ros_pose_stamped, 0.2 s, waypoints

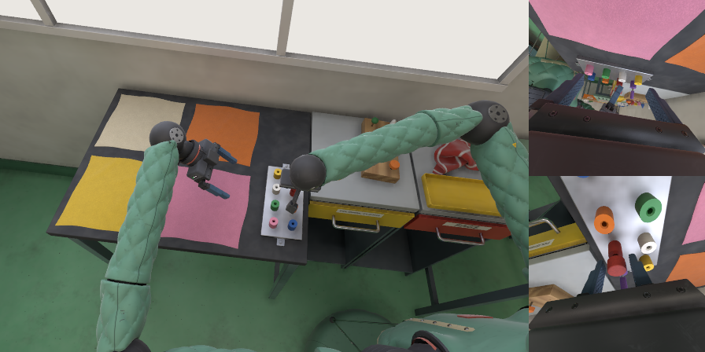R 599 312 914, 32 -10 -94, 31 95 0, 43. L 631 516 963, -22 -67 -70, 95 -31 0, 110. Base. Camera 196 549 1709, 49 -16 -86, -19 -98 7
right_pose: {position: {x: 0.5987, y: 0.3115, z: 0.9143}, orientation: {x: 0.153, y: 0.973, z: -0.027, w: 0.171}}
right_gripper: {position: 0.0426}
left_pose: {position: {x: 0.6314, y: 0.5162, z: 0.9631}, orientation: {x: 0.747, y: 0.542, z: -0.312, w: 0.225}}
left_gripper: {position: 0.1100}
base: {forward: 0.0000, left: 0.0000, turn_left: 0.000}

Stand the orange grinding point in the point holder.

right_pose: {position: {x: 0.5978, y: 0.3123, z: 0.9206}, orientation: {x: 0.153, y: 0.973, z: -0.026, w: 0.172}}
left_pose: {position: {x: 0.6314, y: 0.5161, z: 0.9631}, orientation: {x: 0.747, y: 0.542, z: -0.312, w: 0.225}}
